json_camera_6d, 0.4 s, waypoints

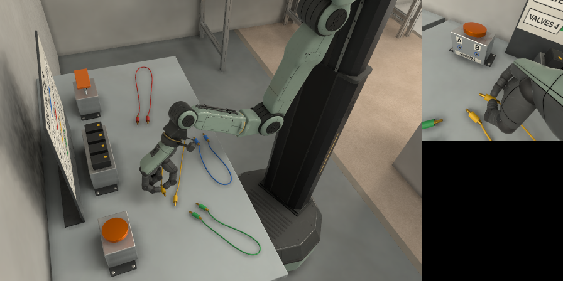R -160 161 1153, 16 84 52, -94 29 -19, 0, tips 22 41 129, 25 67 131, 8 54 76, -14 52 68. Base. Camera 1013, 5 -67 -74
{"arm": {"position": [-0.160, 0.161, 1.153], "rotation": [0.309, 0.456, -0.834, -0.938, 0.290, -0.189], "gripper": 0.000, "thumb": [0.022, 0.041, 0.129], "index": [0.025, 0.067, 0.131], "middle": [0.008, 0.054, 0.076], "ring": [-0.014, 0.052, 0.068]}, "base": [0.000, 0.000, 0.000]}

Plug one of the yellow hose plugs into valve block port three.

{"arm": {"position": [-0.181, 0.111, 1.178], "rotation": [-0.102, 0.465, -0.879, -0.995, -0.055, 0.086], "gripper": 0.000, "thumb": [0.023, 0.047, 0.126], "index": [0.026, 0.060, 0.127], "middle": [0.008, 0.053, 0.076], "ring": [-0.014, 0.052, 0.068]}, "base": [0.000, 0.000, 0.001]}
